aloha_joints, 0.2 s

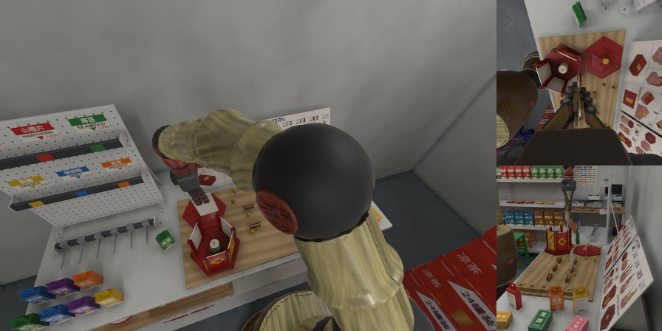R joints -37 7 24 92 -7 60 -58, 476 302 310, 2 -12 -99, 99 16 1, 2. Torso joints 256. Camera 55 188 944, 66 -8 -75, -11 -99 0
[-0.651, 0.115, 0.426, 1.608, -0.130, 1.046, -1.008, 0.01, 0.256]

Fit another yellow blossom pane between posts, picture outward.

[-0.658, 0.130, 0.439, 1.610, -0.122, 1.014, -1.039, 0.00, 0.256]
